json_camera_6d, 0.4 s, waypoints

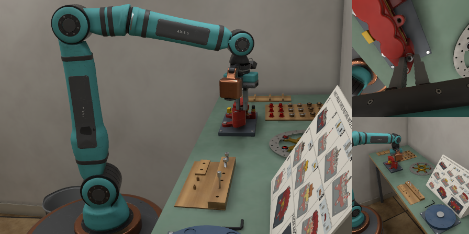R 233 -38 1303, 9 94 32, 89 7 -45, 14. Camera 505, -9 -94 -32
{"arm": {"position": [0.233, -0.038, 1.303], "rotation": [0.446, -0.328, 0.833, 0.891, 0.069, -0.449], "gripper": 0.014}}

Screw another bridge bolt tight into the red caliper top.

{"arm": {"position": [0.236, -0.038, 1.304], "rotation": [-0.231, -0.296, 0.927, 0.969, -0.155, 0.192], "gripper": 0.014}}
